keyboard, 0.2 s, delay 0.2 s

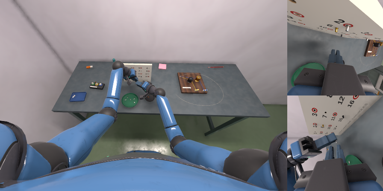R -42 644 539, -66 35 67, 46 89 -1, 14. L -61 649 589, 45 85 28, 88 -47 -3, 4. Camera 759, 0 83 55, 100 0 0

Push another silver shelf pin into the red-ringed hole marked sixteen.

R> a5 f5 w6 k1 L> x4
